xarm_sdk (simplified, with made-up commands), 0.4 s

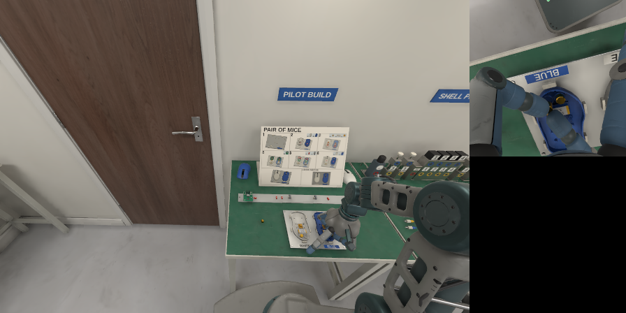R 296 -270 20, 0 0 -100, 94 34 0, 4, tips 0 -11 128, 120 0 142, 0 11 128, -116 0 144. Base. Camera 24 151 707, 76 -11 -64, -15 -99 0
arm.set_servo_cartesian([295.6, -269.8, 20.2, -180.0, 0.1, 109.8])
arm.set_gripper_position(19)
arm.move_thumb(0.0, -11.2, 127.6)
arm.move_index(119.7, 0.0, 142.1)
arm.move_middle(0.0, 11.4, 127.9)
arm.move_ring(-116.4, 0.0, 144.3)
base.move(0.0, 0.0, 0.0)

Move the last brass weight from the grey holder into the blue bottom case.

arm.set_servo_cartesian([295.6, -269.5, 16.0, -180.2, 0.0, 110.1])
arm.set_gripper_position(4)
arm.move_thumb(0.0, -10.0, 127.5)
arm.move_index(119.1, 0.0, 141.8)
arm.move_middle(0.0, 9.7, 126.4)
arm.move_ring(-116.5, 0.0, 144.2)
base.move(0.1, 0.0, 0.0)
